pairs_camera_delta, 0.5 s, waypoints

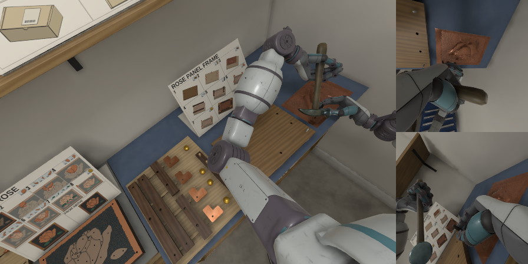R 555 -106 819, -99 7 15, 3 -83 55, 4, tips 22 46 153, 30 70 155, 6 70 155. L 526 -250 695, 96 4 -28, -21 -57 -79, 0, tips 21 -58 149, 29 -69 154, 7 -64 151. Base. Camera 1607, -16 -52 -84

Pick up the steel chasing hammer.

R: position x=+0 y=+0 z=+0 rotation rx=+0.0 ry=-0.1 rz=+0.0 grip=-4 thumb thumb_x=-1 thumb_y=+15 thumb_z=-5 index index_x=-1 index_y=-9 index_z=-3 middle middle_x=+0 middle_y=-6 middle_z=-3 | L: position x=-21 y=-4 z=+18 rotation rx=-0.7 ry=-0.3 rz=+0.4 thumb thumb_x=+4 thumb_y=-22 thumb_z=-11 index index_x=+0 index_y=+22 index_z=-10 middle middle_x=+0 middle_y=+4 middle_z=-2 | base forward=+0 left=+0 turn_left=+0.0
